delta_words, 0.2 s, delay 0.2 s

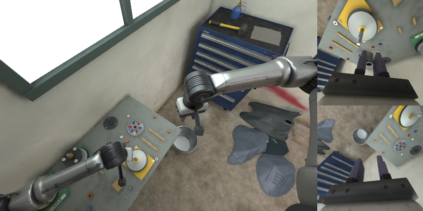R 113 477 245, -1 100 0, -97 0 -25, 35. L -157 656 132, -1 98 21, -100 -1 -1, 20. Base. Head -24 59. Camera 825, 0 85 52, 100 0 0

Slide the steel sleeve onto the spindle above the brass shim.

R near 1 L right 34 down 10 near 16 cw 6 close 3 B500500500
